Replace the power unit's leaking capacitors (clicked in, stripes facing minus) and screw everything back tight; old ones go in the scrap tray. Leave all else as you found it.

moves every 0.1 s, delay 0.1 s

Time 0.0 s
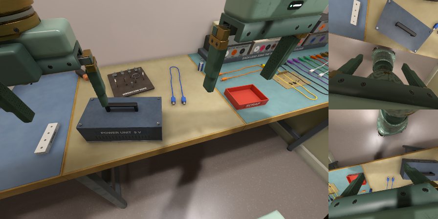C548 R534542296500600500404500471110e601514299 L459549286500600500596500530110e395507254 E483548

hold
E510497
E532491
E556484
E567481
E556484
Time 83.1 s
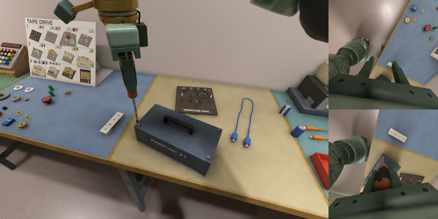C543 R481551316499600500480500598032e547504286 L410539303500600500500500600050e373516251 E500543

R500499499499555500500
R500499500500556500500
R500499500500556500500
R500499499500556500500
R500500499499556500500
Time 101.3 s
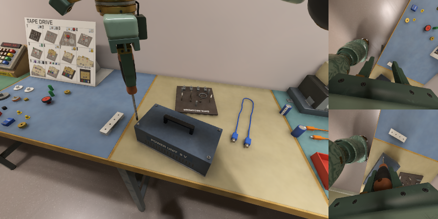C543 R481547316500600500469500595032e546501284 L410539303500600500500500600050e373516251 E500543

R504497506500524500500
R507496511500538500500
R508497514500545500500
R508498514501546500500
R508498514500546500500
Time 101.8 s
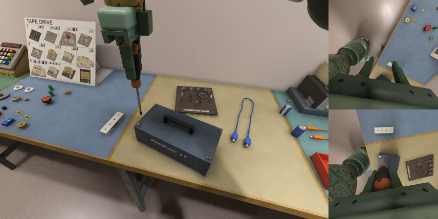C543 R484546321500600499526501597032e546501284 L410539303500600500500500600050e373516251 E500543

R508498514500546500500
R508499514500546500500
R508499514500546500500e500507504
R508499514500547500500
R508500514500547500500
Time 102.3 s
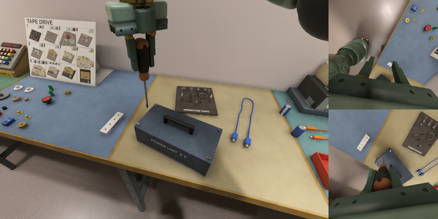C543 R488546328500600500589500545032e546504286 L410539303501600500500500600050e373517251 E500543

R508501513500546500500
R508500513500546500500
R508500514500546500500
R508501513500545500500
R506502510500535500500
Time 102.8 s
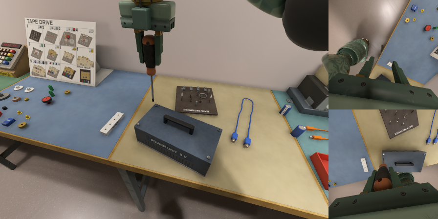C543 R492546336500600500593500464032e544506287 L410539303500600500500500600050e373517251 E500543

R504501507500523500500
R502500503500512500500
hold
hold
R502500499500511500500
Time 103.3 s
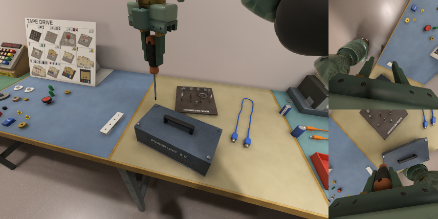C543 R494547339500600500578500437032e543508287 L410539303501600500500500600050e373517251 E500543

R502502498500524500500
R502503498499537500500
R501504499499547500500
R501504499499553500500
R500504499500554500500
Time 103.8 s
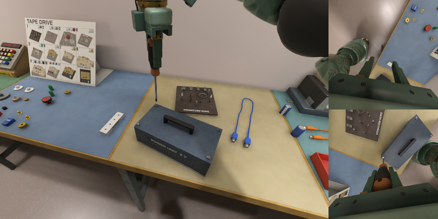C543 R495549338500600500530500405032e545509288 L410539303501600500500500600050e373517251 E500543

R501503499500554500500
R501503499500553500500
R501503499499544501500
R500502499499532501500
R500500499500517500500
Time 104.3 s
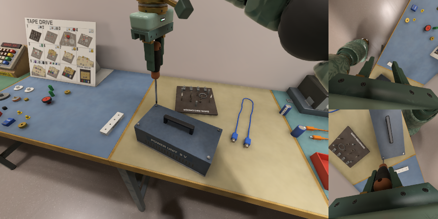C543 R495551338500600500450500413032e547510289 L410539303501600500500500600050e373517251 E500543

R500499499
R500499499500501500500
hold
hold
R500501500
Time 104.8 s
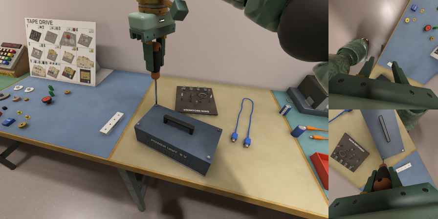C543 R495551338500600500437500422032e547511290 L410539303500600500500500600050e373516251 E500543

R500503500
R500506500
R500507499500498500500
R500504499500489500500
R500502499500477500500
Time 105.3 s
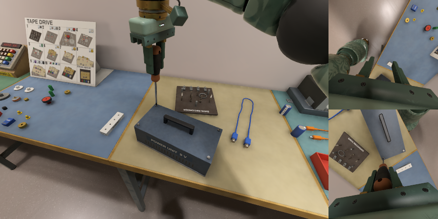C543 R495553338500600500439500420032e547512290 L410539303500600500500500600050e373517251 E500543

R500502500500462500500
R500502499500450500500
R500502499501444500500
R500502499501443500500
R500502500500443499500
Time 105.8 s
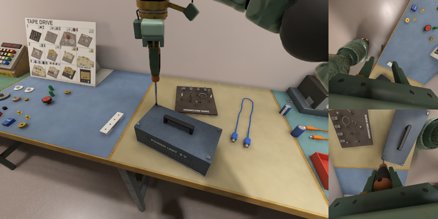C543 R494553338499600501513501401032e548511290 L410539303500600500500500600050e373517251 E500543

R499502500500444499500
R500502499501444500500
R500502499501443500500
R500502499500443500500
R500502500500443499500
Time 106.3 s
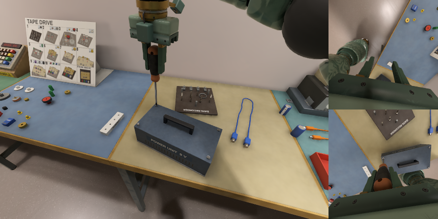C543 R494553338499600500591501458032e547510289 L410539303500600500500500600050e373517251 E500543

R500502499501443500500
R501502499501443500500
R500502499500443500500
R500502500500444499500
R500502500501444499500
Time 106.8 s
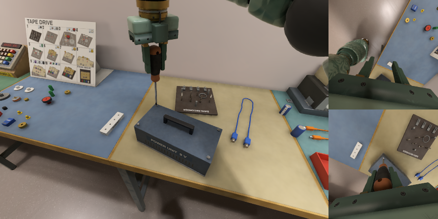C543 R494553338500600500583500555032e547509289 L410539303500600500500500600050e373517251 E500543

R501502499501443500500
R501502500500443500500
R500502500500443500500
R500502500501443499500
R500502500501443500500
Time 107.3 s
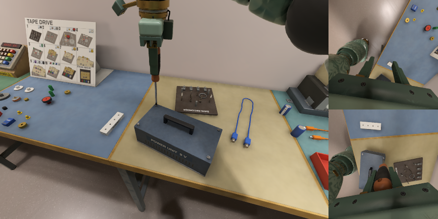C543 R495553338500600500498500600032e547508288 L410539303501600500500500600050e373517251 E500543

R501502500500444500500
R500502500500445500500
R500502500501454500500
R500501500501466500500
R500497500500482500500
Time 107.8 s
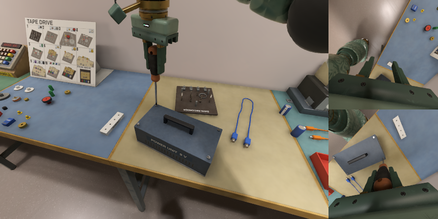C543 R495553338499600500420499560032e547508288 L410539303501600500500500600050e373517251 E500543

R500492500500495500500
R500492499500510500500
R500496498500523500500
R500499499500538500500
R500499500499549500500
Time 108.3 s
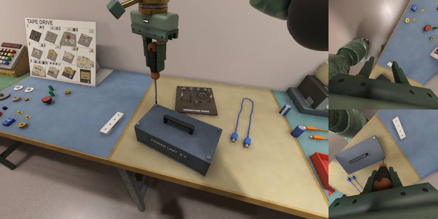C543 R495551338500600500428500570032e546507288 L410539303500600500500500600050e373516251 E500543

R500499500499554500500
R500500499500555500500
R500500499500556500500
R500499499499556500500
R500499499499556501500e502503502
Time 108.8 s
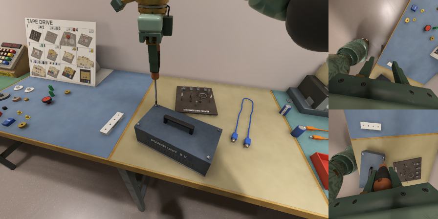C543 R494551338500600500518500598032e546507288 L410539303500600500500500600050e373516251 E500543

R500499499500556500500
R501499500500556500500
R500499499499556500500
R500499499499556500500
R500499500500556500500
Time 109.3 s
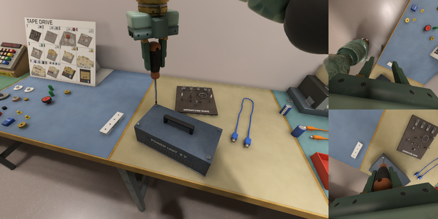C543 R494551338500600500593501537032e546508288 L410539303500600500500500600050e373516251 E500543

R500499500500556500500
R500500499499556500500
R500499499499556500500
R500499499499556500500
R501499500500556500500e502505503
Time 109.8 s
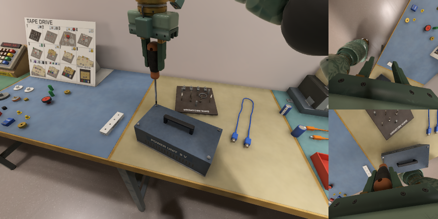C543 R494551338500600500581500441032e546508288 L410539303501600500500500600050e373516251 E500543

R501500500500556500500
R501500499499556500500
R500499499499556500500
R500499499499556500500
R500500499499554500500
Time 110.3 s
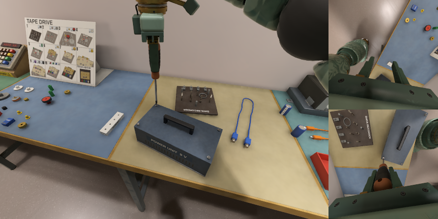C543 R494551338500600500493500400032e546510289 L410539303501600500500500600050e373516251 E500543

R501500499500544500500
R501499499500532500500
R500499499500518500500
hold
hold
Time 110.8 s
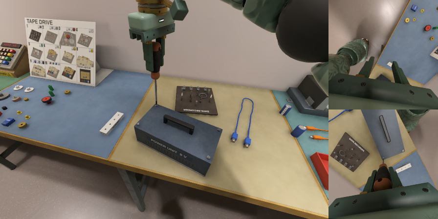C543 R494551338500600500438500422032e546511290 L410539303500600500500500600050e373516251 E500543

hold
R501500500
R500502500
R500505500
R500506499500499500500
R501504499500489501500
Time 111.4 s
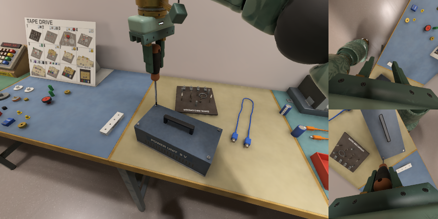C543 R494553338500600500438500422032e546511290 L410539303501600500500500600050e373516251 E500543

R500502499500477500500
R500502499500462500500
R499502499500450500500
R500502499501444500500
R500502499501444500500
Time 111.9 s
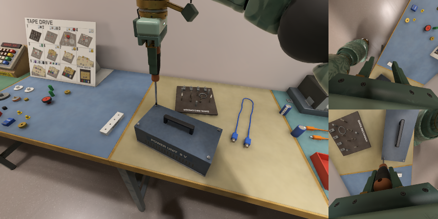C543 R494553338499600500493500400032e547511290 L410539303500600500500500600050e373516251 E500543

R500502499500444499500
R500501500500443499500
R500501499500443499500
R500501499501443500500
R500501499501443500500
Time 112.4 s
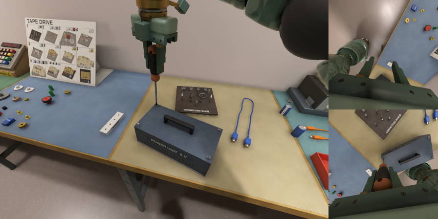C543 R494553338500600500581500441032e547510289 L410539303501600500500500600050e373516251 E500543

R500501499501443500500
R500501499501444499500
R501501499501444500500
R501501499500443500500
R501501500500443500500
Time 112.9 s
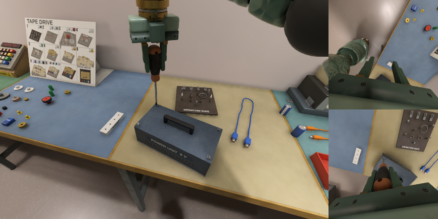C543 R495553338499600500593501537032e547509289 L410539303501600500500500600050e373516251 E500543

R500501500501443499500
R500501499501443499500
R501501500501443500500
R501501500501443500500
R501501500501443500500
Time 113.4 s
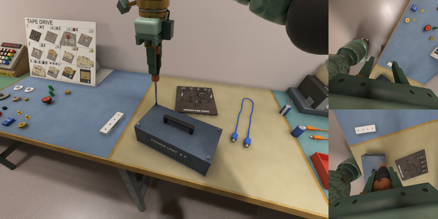C543 R495553338499600500518500598032e547508289 L410539303501600500500500600050e373516251 E500543

R500501500501444499500
R500501500501444499500
R500501500501445499500
R500501500500454500500
R500501500500466500500
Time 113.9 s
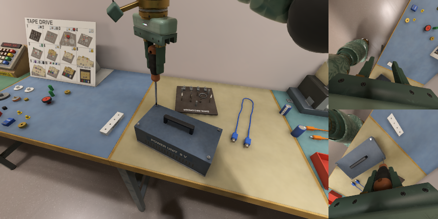C543 R495553338500600500428500569032e547507288 L410539303501600500500500600050e373516251 E500543

R500496500500481500500
R500492500500495500500
R500492499500510500500
R500496499500523500500
R501499499500538500500
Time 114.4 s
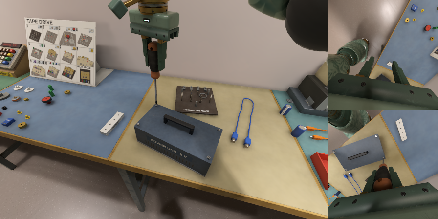C543 R495551338500600500420500560032e546507287 L410539303501600500500500600050e373516251 E500543

R501500499500549500500
R500499499499554500500
R500499499499556501500
R500499499500556500500
R500500499500556500500
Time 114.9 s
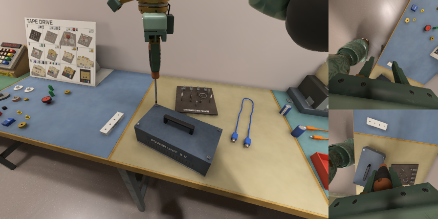C543 R495551338499600500498500600032e546507287 L410539303501600500500500600050e374516251 E500543

R500499499499556500500
R500499499499556500500
R500499499500556500500
R500500499500556500500
R500499499500556500500e501506504
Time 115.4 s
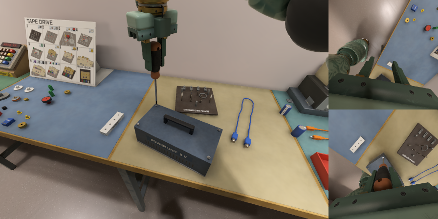C543 R495551338500600500584500555032e546507288 L410539303501600500500500600050e373516251 E500543

R500499500499556500500
R500499500499556500500
R500500499499556500500
R500499499500556500500
R500499500500556500500
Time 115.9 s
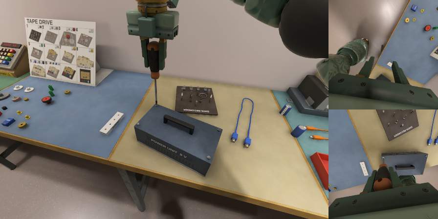C543 R494551338500600500591500458032e546509289 L410539303501600500500500600050e373516251 E500543

R500499500500556500500
R500500499499555500500
R500499499499555500500
R501499500499556500500
R501499499500556500500
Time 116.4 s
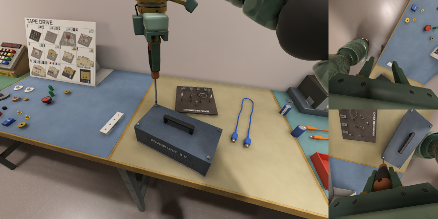C543 R494551338500600500514500401032e546510289 L410539303500600500500500600050e373516251 E500543

R501500499500554500500
R500500499500545501500
R500499499499533501500
R500499500500518500500
hold
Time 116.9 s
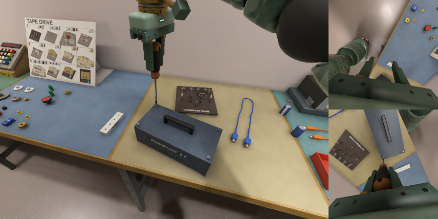C543 R495551338499600500439499420032e547511290 L410539303500600500500500600050e373516251 E500543

R500499499500501500500
hold
hold
R500501499
R500502499
R501505499
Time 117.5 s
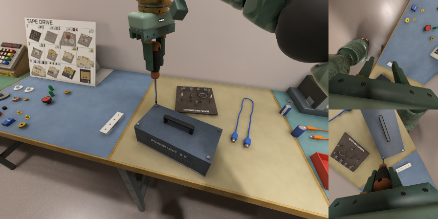C543 R494551338500600500437500422032e546511290 L410539303501600500500500600050e373516251 E500543

R501506499500498500500
R500504499500489500500
R500502499500477500500
R500501499500462500500
R500501500500450500500
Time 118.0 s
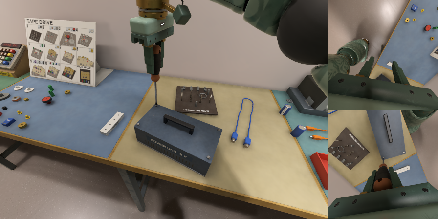C543 R495553338500600500451500413032e548512290 L410539303501600500500500600050e373516251 E500543

R500501500500445500500
R500501499501444500500
R499501499501443499500
R500501499501443499500
R500501499500444500500
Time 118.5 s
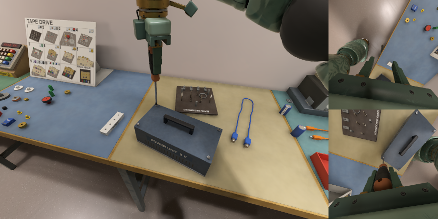C543 R494553338500600500542500409032e547510290 L410539303500600500500500600050e373516251 E500543

R500501499500444500500
R500501499501443500500
R500501499501443500500
R500501499501443500500
R500501499500443500500
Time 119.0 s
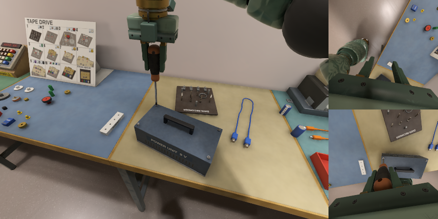C543 R494553338499600500597501477032e547509289 L410539303501600500500500600050e373516251 E500543

R500501499500443500500
R500501499501444500500
R500501499501444500500
R500501500500443500500
R500501500500443500500
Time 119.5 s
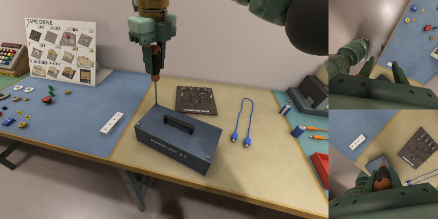C543 R494553338499600500564500577032e547508289 L410539303500600500500500600050e373516251 E500543

R500501499501443500500
R500501499501443500500
R500501500500443500500
R500501500500444500500
R500501500501446500500
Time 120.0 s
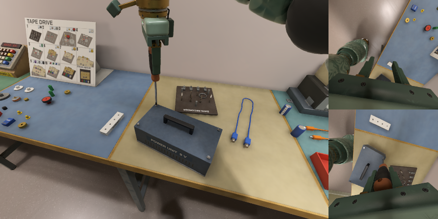C543 R495553338500600500468500595032e547508288 L410539303500600500500500600050e373516251 E500543

R500501499501454500500
R500501500500466500500
R500496500500481500500
R500492499500495500500
R500492499500510500500
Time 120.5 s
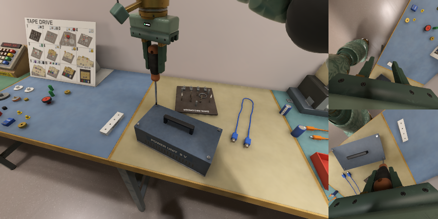C543 R495553338500600500415500553032e546507288 L410539303501600500500500600050e373516251 E500543

R500496499500523500500
R500499500500538500500
R500499499499549500500
R500499499499555501500
R500499499500556500500
